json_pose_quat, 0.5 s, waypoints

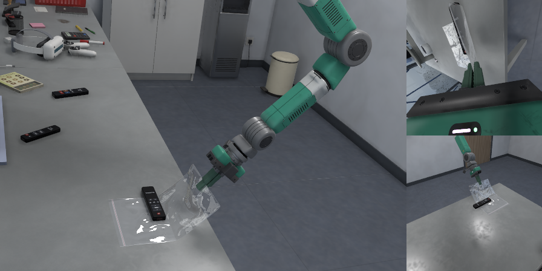R 91 2 851, 66 -1 -75, -75 1 -66, 2. Base. Camera 580 1089 1612, -35 -82 -45, -93 33 14
{"arm": {"position": [0.091, 0.002, 0.851], "rotation": [0.246, -0.658, 0.667, -0.249], "gripper": 0.002}, "base": [0.000, 0.000, 0.000]}

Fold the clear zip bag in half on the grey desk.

{"arm": {"position": [0.140, 0.001, 0.881], "rotation": [0.115, -0.692, 0.703, -0.114], "gripper": 0.003}}
